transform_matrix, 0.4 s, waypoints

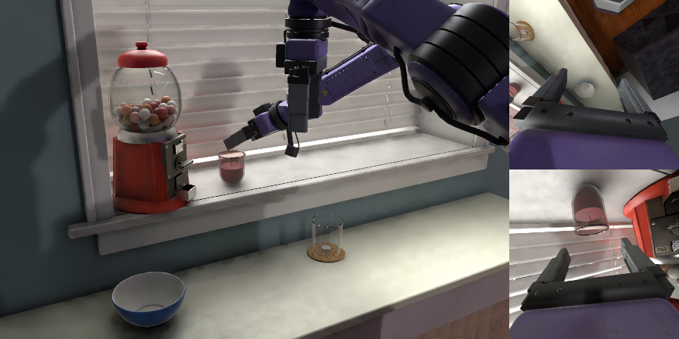R 724 -464 950, 81 -26 -53, 31 95 0, 94. L 492 -87 1102, 0 0 -100, 0 100 0, 94. Camera 346 671 1273, 28 -91 -32, -96 -29 0
right matrix: -0.505 0.309 0.806 0.724 0.165 0.951 -0.261 -0.464 -0.847 0.001 -0.531 0.950; gripper: 0.094
left matrix: -1.000 -0.001 0.000 0.492 -0.001 1.000 0.000 -0.087 0.000 0.000 -1.000 1.102; gripper: 0.094

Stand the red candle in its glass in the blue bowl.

right matrix: -0.504 0.309 0.806 0.758 0.165 0.951 -0.261 -0.476 -0.848 0.001 -0.531 0.896
left matrix: -1.000 -0.001 -0.001 0.493 -0.001 1.000 0.000 -0.087 0.001 0.000 -1.000 1.102
